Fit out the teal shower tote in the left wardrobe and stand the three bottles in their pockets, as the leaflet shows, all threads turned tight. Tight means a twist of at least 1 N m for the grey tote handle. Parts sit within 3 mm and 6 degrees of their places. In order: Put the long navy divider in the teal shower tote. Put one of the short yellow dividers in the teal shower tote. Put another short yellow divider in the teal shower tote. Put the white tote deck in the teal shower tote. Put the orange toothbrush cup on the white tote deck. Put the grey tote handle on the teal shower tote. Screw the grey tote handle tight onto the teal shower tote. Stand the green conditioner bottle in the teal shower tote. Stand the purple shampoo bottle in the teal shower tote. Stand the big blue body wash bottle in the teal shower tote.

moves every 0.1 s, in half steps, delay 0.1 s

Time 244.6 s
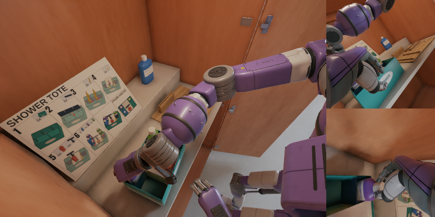C548 R460640300481590540410500457022t514525625i521562626m503562626r488555622e539586348 L521647283476581554533559426022t515472624i521434625m504435625r487434622e583595187

R498500504496500498500t501520494i500486496m501493497
R498500504t500507499i500495499m500497499
Rt500499500i500501500m500501500r500501500
Rt500499500i499501500m500501500r500502500
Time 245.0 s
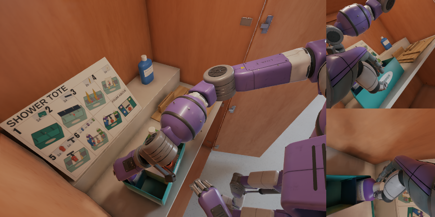C548 R459640300482591538410500457023t514524625i521562626m503563626r488555622e540586348 L522647283476581554533559426022t515472624i521434625m504435625r487434622e583595187

Rt500499500i499502500m500502500r500503500
Rt500498500i500502500m500502500r500503500
Rt500496499i500507499m500506499r500507500
Rt501494499i500510499m500509499r500516500
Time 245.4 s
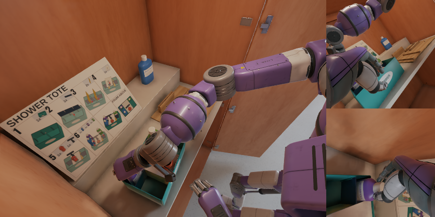C548 R459640300482591538410500457028t514522625i521565626m503565626r488558622e540586348 L522647283476581554533559426022t515472624i521434625m504435625r487434622e583595187

Rt501497500r500514500
Rt501500500i500504500m501504500r500510500
hold
Rt500502500
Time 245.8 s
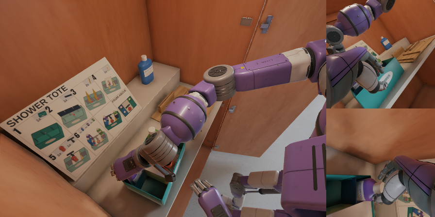C548 R459640300482591538410500457041t515518624i521574625m503573625r488572622e540586348 L522647283476581554533559426022t515472624i521434625m504435625r487434622e583595187

hold
Rt500501500
hold
R500496500t500499500i500501500m500501500r500501500
R502476496t500499500
R504450494
R504426494
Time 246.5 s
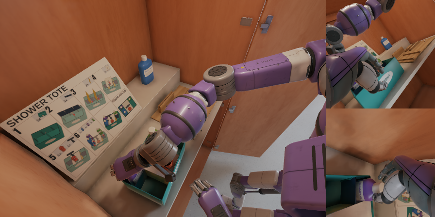C548 R460637300481591538410500457040t515519624i521574626m504574625r488574622e539584349 L521647283476581554533559426022t515472624i521434625m504435625r487434622e583595187

R502416504t500497500i500503500m500503500r500503500
R502424540502500500500t500496500i500504500m500504500r500505500e497458544
R505448580r500504500e509468574
R507466608504498502500
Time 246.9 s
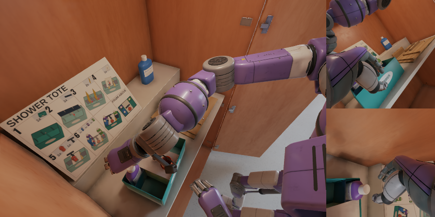C548 R460621304481590538410500457046t515517624i521577626m504577625r488578622e539577357 L522647283476581554533559426022t515472624i521434625m504435625r487434622e583595187

R507474618
R507482616504498502500
R507482616
R507480616504500502500e541482578
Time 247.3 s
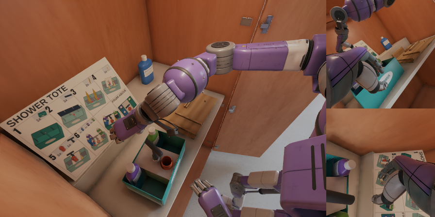C548 R462616328479589540410499455048t515516624i521578626m504578625r488579622e546575376 L522647283476581554533559426022t515472624i521434625m504435625r487434622e583595187

R507480616504500502500
R507480616506498502500
R507482614
R505482616504498502500
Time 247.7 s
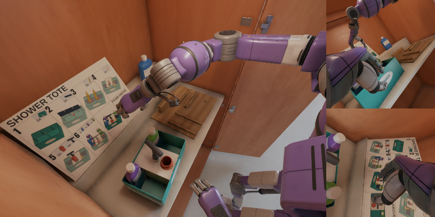C548 R464612352478587543411499455048t515515624i521578626m504578625r488579622e556572390 L522647283476581554533559426022t515472624i521434625m504435625r487434622e583595187

R505482616504500502500
R507480616504500502500e545482545
R507480616504498502500e544480539
R507482614504498502500e542486533
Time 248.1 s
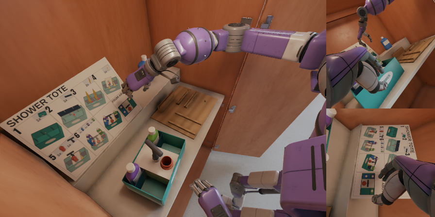C548 R465608375476586545411500454048t515515624i521578626m504578625r488579622e565569399 L522647284476581554533559426022t515472624i521434625m504435625r487434622e583595187

R507480618504498502500e538488528
R507484616504498502500e534490524
R505478618
R507482614504500502500
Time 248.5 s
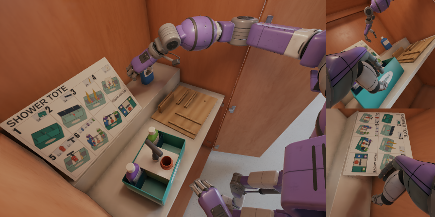C548 R467604399474584547412500452048t515515624i521578626m504578625r488579622e572567404 L521647283476581554533559426022t515472624i521434625m504435625r487434622e583595187

R507482618504500502500
R507482614504498502500
R507482612504498502500
R505484590504498504500
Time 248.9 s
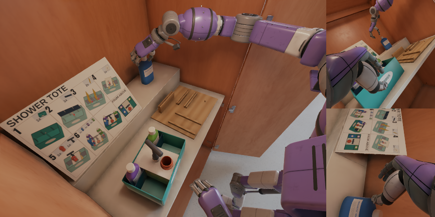C548 R468600423473583548412500452048t515515624i521578626m504578625r488579622e574566405 L522647283476581554533559426022t515472624i521434625m504435625r487434622e583595187

R504490568504500502500
R502494536
hold
R500500502
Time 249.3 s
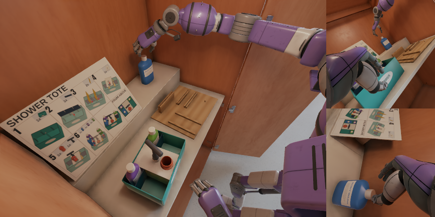C548 R469598435472582550413500451048t515515624i521578626m504578625r488579622e572565404 L521647283476581554533559426022t515472624i521434625m504435625r487434622e583595187

hold
hold
R494514508t500501500i500499500m500499500r500499500
R489530517
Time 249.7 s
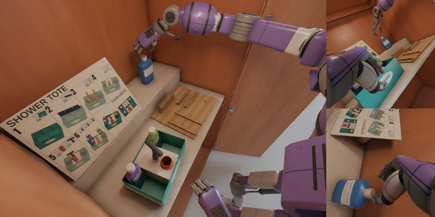C548 R469598435472582550413500451048t515515624i521578626m504578625r488579622e572565404 L522647283476581554533559426022t515472624i521434625m504435625r487434622e583595187

R485542523
R483544525
R485540523
R489534519t500503500i500497500m500498500r500497500
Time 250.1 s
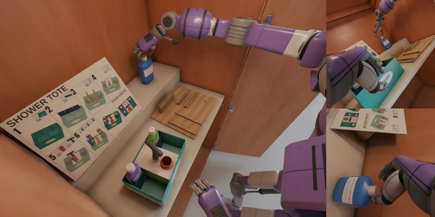C548 R467605440472582550413500451046t515516624i521577626m504577625r488578622e567568401 L521647283476581554533559426022t515472624i521434625m504435625r487434622e583595187

R495518512t500505500i500495500m500495500r500495500
R498508506i500495500r500495500
Rt500504500i500494500m500495500r500495500
R498502502t500504500i500494500m500495500r500495500
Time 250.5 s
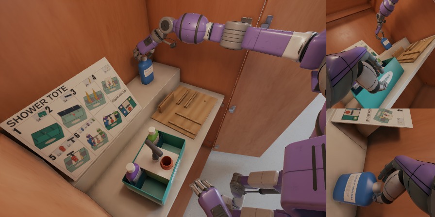C548 R465610442472582550413500451037t515521624i521573626m504573625r488573622e562569397 L522647283476581554533559426022t515472624i521434625m504435625r487434622e583595187

Rt500504500i500494500r500495500
R498502500t500504500i500494500m500495500r500495500
Rt500504500i500494500m500495500r500495500
R500502500t500499500i500494500r500495500
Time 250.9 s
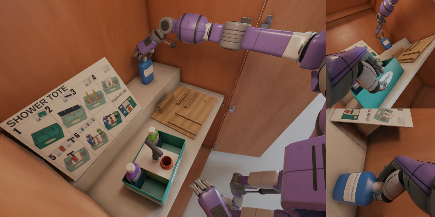C548 R465610443472582550413500451028t515524624i521566626m504568625r488568622e562569396 L521647283476581554533559426022t515472624i521434625m504435625r487434622e583595187

Ri500499500m500495500r500495500
R500502502t500506499i500496499m500499500r500494500
Rt501518496i500492497m500498499
Rt502527492i500486495m500496498
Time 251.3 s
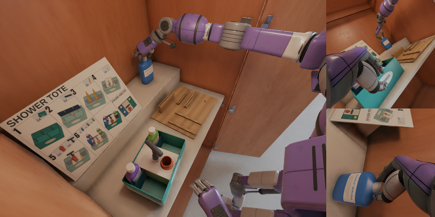C548 R465611442472582550413500451025t515524624i521564626m504565626r488561622e561569396 L521647283476581554533559426022t515472624i521434625m504435625r487434622e583595187

Rt502525492m500495497
Rt502525492i499483494m500493497
R500500498i499483494
R500486494
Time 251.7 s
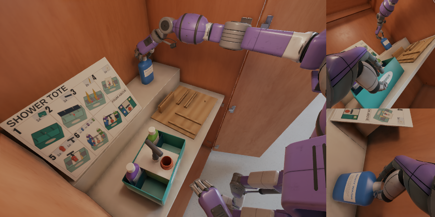C548 R465610443472582550413500451023t515527624i521564626m504565625r488559622e562569396 L522647283476581554533559426022t515472624i521434625m504435625r487434622e583595187

R499470484
R499460458e536486530
R504462432
R510468407
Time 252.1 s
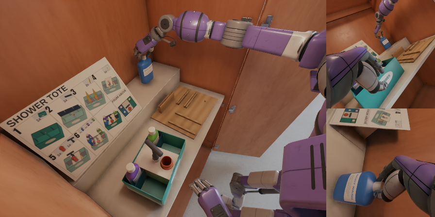C548 R465606439473582550413500452022t515527624i521564626m504565625r488559622e565568399 L521647284476581554533559426022t515472624i521434625m504435625r487434622e583595187

R509466393
R509466385500498500500
R509466381500496500500
R509464385498492500500e504482504
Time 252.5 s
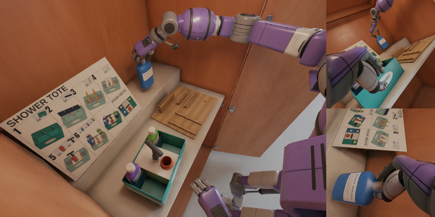C548 R466601419472582551413501451022t516527624i521564626m504565625r488559622e573566405 L521647284476581554533559426022t515472624i521434625m504435625r487434622e583595187

R507466387498488500500e500480500
R507464385500482500500e490482495
R507464385500476500500e488484493
R507462385500472500500e483484489
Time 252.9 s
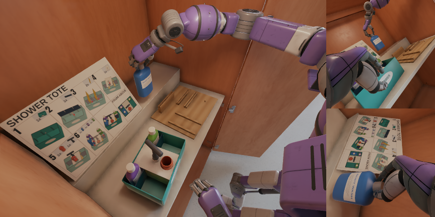C548 R468593392467582548418500443022t516527624i521564626m504565625r488559622e572562405 L521647284476581554533559426022t515472624i521434625m504435625r487434622e583595187

R507464387498470500500e479484487
R505464391498468500500t500524492e475484483
R507464387500466500500e471486480
R507462389500466500500e468484476
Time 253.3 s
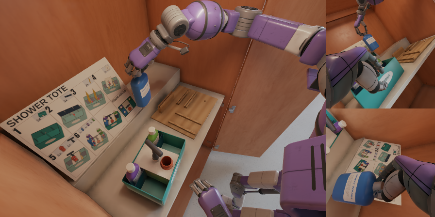C548 R468587369458582539432500426022t516527624i521564626m504565625r488559622e568559401 L521647284476581554533559426022t515472624i521434625m504435625r487434622e583595187

R507466389500466500500e468484474
R509472393500462500500e468488474
R512476401500460500500e470494474
R515484411500460500500e472500476
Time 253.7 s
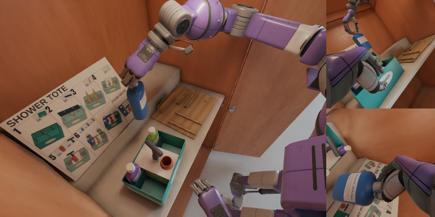C548 R469581346449582527453500412022t515527624i521564626m504565625r488559622e561557396 L521647283476581554533559426022t515472624i521434625m504435625r487434622e583595187

R515486417498460500500e474502476
R515494425498460500500e477508477
R518494429500460500500
R518500433500460500500
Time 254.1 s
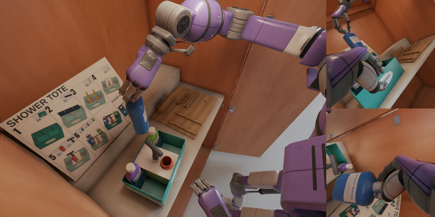C548 R472579331444582513477500403022t515527624i521564626m504565625r488559622e557557393 L521647284476581554533559426022t515472624i521434625m504435625r487434622e583595187

R518500435500460500500
R516500437500460500500
R516500437500460500500
R516500439500460500500
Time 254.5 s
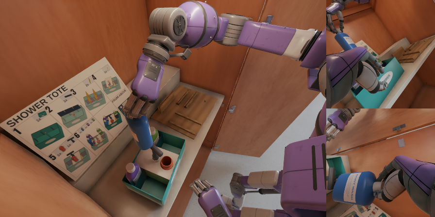C548 R475579317443582497505500400022t515527624i521564626m504565625r488559622e552560387 L521647283476581554533559426022t515472624i521434625m504435625r487434622e583595187

R518504437500458500500
R516512439500460500500
R513524443500460500500
R511542451500462500500e477524459
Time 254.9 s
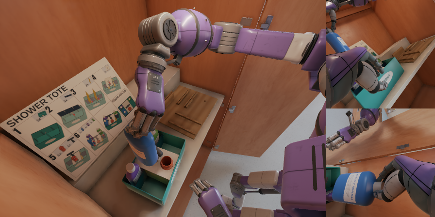C548 R478582302447582479537501407022t515527624i521564626m504565625r488559622e545565376 L521647283476581554533559426022t515472624i521434625m504435625r487434622e583595187

R509560457500464500500e482532461
R504578472500468502500e488540469
R501588484500474502500e495530478
R498586496500482500500e499514490
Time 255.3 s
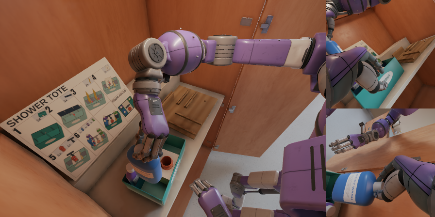C548 R480596293453582466559500419023t515527624i521564626m504565625r488559622e542572369 L521647283476581554533559426022t515472624i521434625m504435625r487434622e583595187

R498570500500486500500e500500494
R500552502500490500500e498496498
R500534502e498494500
R500514502500498500500e498494500
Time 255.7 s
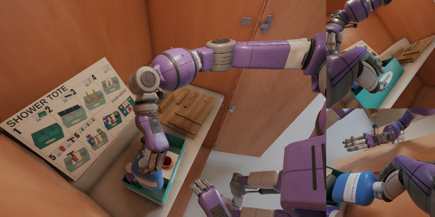C548 R479610293457582462566500425022t515527624i521564626m504565625r488559622e541572368 L521647283476581554533559426022t515472624i521434625m504435625r487434622e583595187

Rt501523492m501492496e500496500
hold
hold
R502518500500506500500t501524492
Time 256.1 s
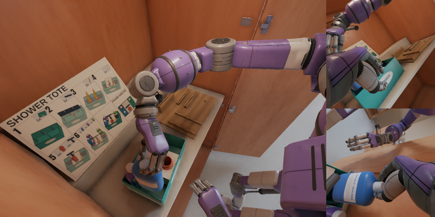C548 R479611293457582462567500426022t515527624i521564626m504565625r488559622e541571368 L521647283476581554533559426022t515472624i521434625m504435625r487434622e583595187

R504542498500512500500t501525491i499482494m500491497
R504570500500510500500t501526491e508534506
R502576500e506538496
R500576502500502500500t501525491e505540490
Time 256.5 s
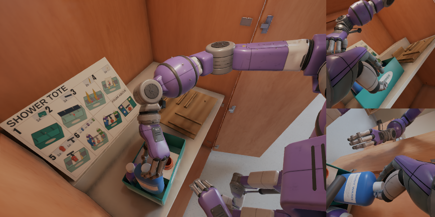C548 R480619293455582464563500422022t515527624i521564626m504565625r488559622e543576369 L521647283476581554533559426022t515472624i521434625m504435625r487434622e583595187

R500568500e505538490
R502550500t502523492i500484494e503528490
R502540500e504522492
R500520500t501522493i499485495m500492497e502510496
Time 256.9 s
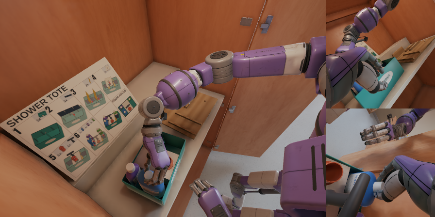C548 R480635293455582465562500422022t515527624i521564626m504565625r488559622e544585366 L521647283476581554533559426022t515472624i521434625m504435625r487434622e583595187

Re500504500
hold
hold
R504498500
R504498498
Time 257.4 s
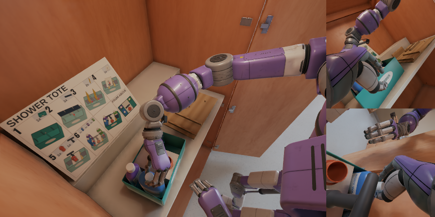C548 R479637293455582465562500422023t515527624i521564626m504565625r488559622e544585366 L521647283476581554533559426022t515472624i521434625m504435625r487434622e583595187

R504502498
R502508498t501516496i500489497m500494498
R502510500t501506499i500496499m500498499
Rt501500500i500501500m500501500r500501500
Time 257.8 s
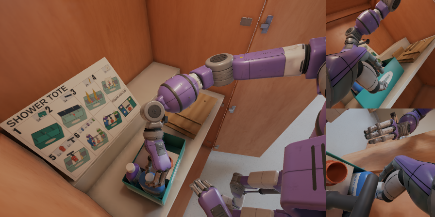C548 R480637293455582464562500421023t513526624i521563626m504565625r488559622e544586366 L522647283476581554533559426022t515472624i521434625m504435625r487434622e583595187

Rt501500499i500502500m500502500r500502500
Rt501500499i500504500m500503500r500503500
Rt501500499i500504500m500503500r500503500
Rt501497500i500508500m500506500r500507500
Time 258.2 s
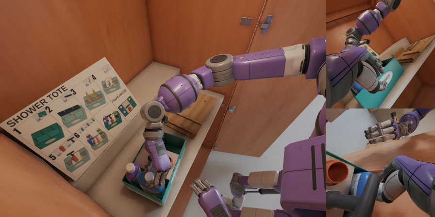C548 R480638293455582465562500421029t513522624i521565625m504567625r488561622e544586366 L522647283476581554533559426022t515472624i521434625m504435625r487434622e583595187

Rt502496500i500508500m500506500r500510500
Rr500511500
Rt502499500i500502500
Rt501501500
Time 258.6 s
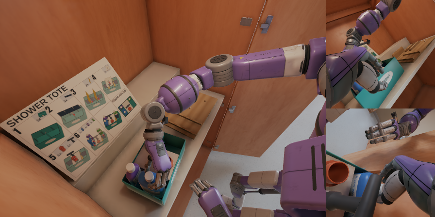C548 R480638293455582465562500422041t515518624i521574626m504573625r488572622e544586366 L522647283476581554533559426022t515472624i521434625m504435625r487434622e583595187

Rt500502500
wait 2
R502480502t499500500i500501500m500501500r500501500
R506458504
R506440506e497464524
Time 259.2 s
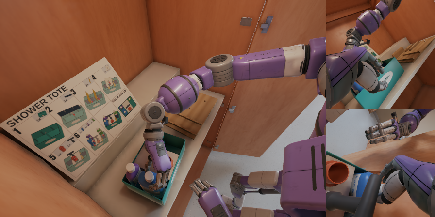C548 R480636293455582465562500421040t515519624i521574626m504574625r488574622e544584368 L521647283476581554533559426022t515472624i521434625m504435625r487434622e583595187

R508432506t500498500i500503500m500503500r500503500e497458524
R514422507t500492500i500508500m500508500r500508500e502456528
R527412508t500491500i500510500m500510500r500510500e508454536
R541420514i500507500e515456543
